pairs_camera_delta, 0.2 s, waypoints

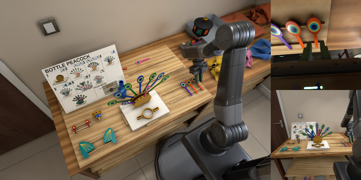R 430 -62 1100, 22 84 50, 88 -40 27, 21. Base. Camera 944, 2 -53 -85

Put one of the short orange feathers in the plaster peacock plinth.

position x=+4 y=+16 z=+9 rotation rx=+0.1 ry=+0.0 rz=+0.0 | base forward=+0 left=+0 turn_left=+0.0
